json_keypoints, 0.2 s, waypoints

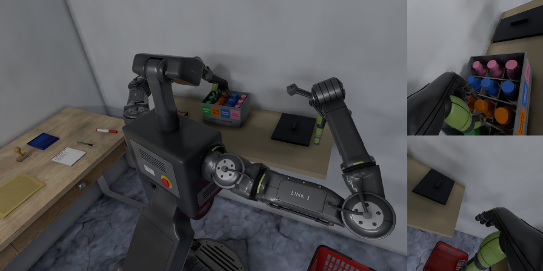R 364 -340 263, 1 0 -100, 100 0 1, 96, tips 15 -12 123, 21 106 124, 4 106 125, -13 107 122, -28 104 102. L 562 255 120, 0 0 -100, -88 47 0, 21, tips 15 -22 124, 15 -72 125, 6 -44 74, -10 -40 66, -21 -39 59. Base. Camera -358 -537 797, 55 58 -60, 66 -74 -10
{"right": {"points": [362.6, -340.1, 383.2, 305.6, -339.8, 262.7, 421.6, -339.5, 263.7], "thumb": [15.0, -12.0, 123.1], "index": [21.1, 105.6, 124.2], "middle": [4.0, 106.3, 125.3], "ring": [-12.5, 106.7, 121.6], "little": [-28.1, 104.4, 102.2]}, "left": {"points": [562.2, 254.9, 239.8, 543.9, 264.4, 119.9, 579.7, 245.2, 119.8], "thumb": [15.3, -22.0, 124.3], "index": [15.5, -71.7, 125.1], "middle": [6.2, -43.6, 74.1], "ring": [-9.9, -40.0, 65.7], "little": [-21.1, -39.2, 59.3]}, "base": [0.0, 0.0, 0.000]}

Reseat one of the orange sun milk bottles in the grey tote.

{"right": {"points": [363.7, -340.2, 383.0, 305.7, -340.2, 263.0, 421.7, -340.3, 263.0], "thumb": [14.9, -12.0, 123.1]}, "left": {"points": [561.8, 255.3, 231.8, 544.0, 264.3, 111.8, 579.5, 245.2, 111.9], "thumb": [15.4, -22.0, 124.3], "index": [15.4, -71.8, 125.1], "middle": [6.1, -43.9, 73.2], "ring": [-9.9, -40.0, 65.8], "little": [-21.4, -39.5, 58.9]}, "base": [0.0, 0.1, 0.000]}
